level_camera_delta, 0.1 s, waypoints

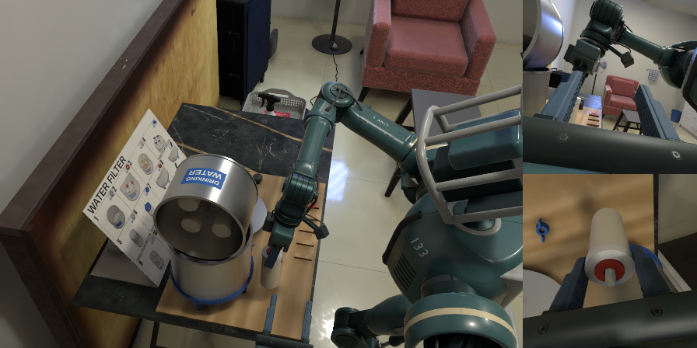R 55 919 693, -24 97 -11, -19 -15 -97, 49. L 88 851 518, 17 -35 92, 98 0 -19, 61. Base. Camera 1836, 2 69 73, 100 -3 0

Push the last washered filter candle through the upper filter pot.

R510463489478500504490 L500500500500500499500 B499500501
